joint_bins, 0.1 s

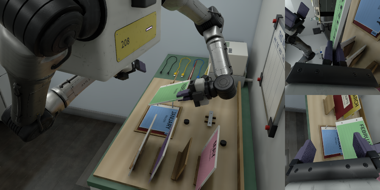R joints -34 -3 -89 105 -39 -48 150, -92 275 285, 20 81 -55, 88 10 47, 94. L joints 27 61 -80 115 104 -93 -38, 123 276 219, -91 -18 -37, 38 -5 -92, 6. Torso joints 615. Base. Camera 364 -507 721, -40 75 -52, 89 46 -2

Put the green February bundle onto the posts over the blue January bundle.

128 128 128 128 128 128 128 255 122 121 124 111 130 124 116 0 128 128 128 128
